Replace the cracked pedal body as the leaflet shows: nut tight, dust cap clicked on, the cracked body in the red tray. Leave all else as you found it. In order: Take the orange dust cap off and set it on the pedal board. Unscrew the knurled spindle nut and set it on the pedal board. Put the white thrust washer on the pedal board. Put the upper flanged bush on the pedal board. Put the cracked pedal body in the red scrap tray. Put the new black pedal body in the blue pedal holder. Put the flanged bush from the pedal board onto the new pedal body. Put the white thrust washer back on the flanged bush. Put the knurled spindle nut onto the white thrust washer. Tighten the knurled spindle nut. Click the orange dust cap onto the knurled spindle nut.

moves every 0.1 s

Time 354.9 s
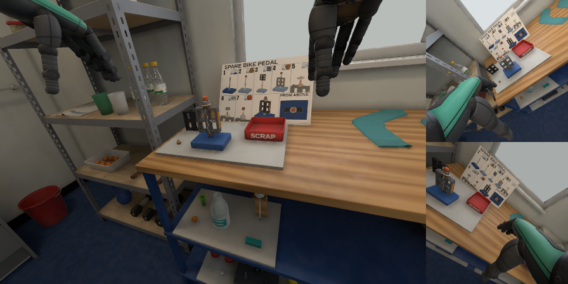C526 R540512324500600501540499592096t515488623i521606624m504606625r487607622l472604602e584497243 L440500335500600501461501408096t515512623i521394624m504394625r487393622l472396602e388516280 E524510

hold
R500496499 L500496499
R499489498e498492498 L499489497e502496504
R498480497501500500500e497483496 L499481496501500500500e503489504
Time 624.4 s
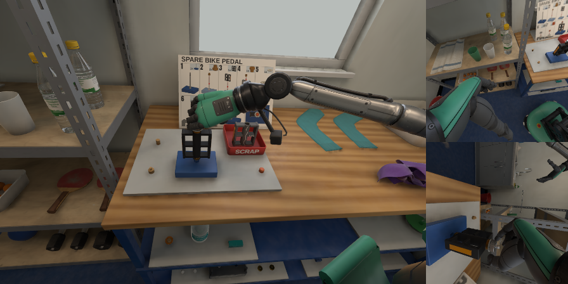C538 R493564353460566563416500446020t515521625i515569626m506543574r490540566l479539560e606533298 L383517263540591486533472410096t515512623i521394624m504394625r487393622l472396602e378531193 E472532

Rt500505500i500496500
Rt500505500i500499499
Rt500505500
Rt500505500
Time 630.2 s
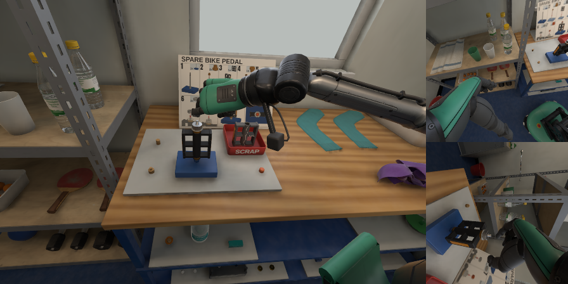C538 R503555352489570570401493491027t515518624i515577625m507543573r490540563l478540558e610532292 L383517263540591486533472410096t515512623i521394624m504394625r487393622l472396602e378531193 E472532

R545499500485533512500r500500502
R544501500484534512500m500500501r500500502
R544506500484534512500r500500502l501500501
R541513501484534511500e510507479
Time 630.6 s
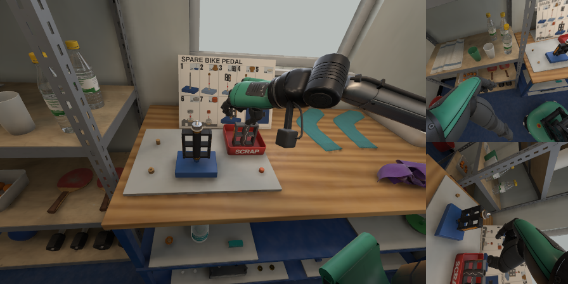C538 R522556352505584554411479540026t515518624i515576625m507543574r490540565l478539559e617534280 L383517263540591486533472410096t515512623i521394624m504394625r487393622l472396602e378531193 E472532

R538523502484534511500
R532530502484534512500
R526536501484534512500
R522539501484534511500
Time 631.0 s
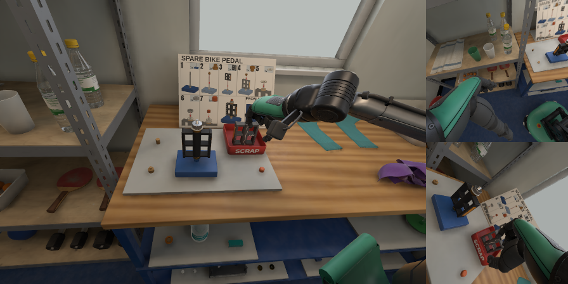C538 R536568351509595530444480581026t515518624i515576625m507543574r490540566l479539560e619535274 L383517262540591486533472410096t515512623i521394624m504394625r487393622l472396602e378531193 E472532

R520542502484534511500
R519542502485532511500
R518542501488527509500
R515538500492519506500e500504503
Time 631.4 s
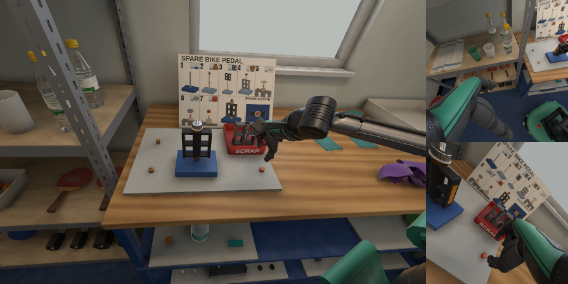C538 R543583351503600508483492598026t515518624i515576625m507543574r490540566l479539560e618535276 L383517262540591486533472410096t515512623i521394624m504394625r487393622l472396602e378531193 E472532

R509531500496509503500
R504520500499503501500
R501511499
R500503500500501500500
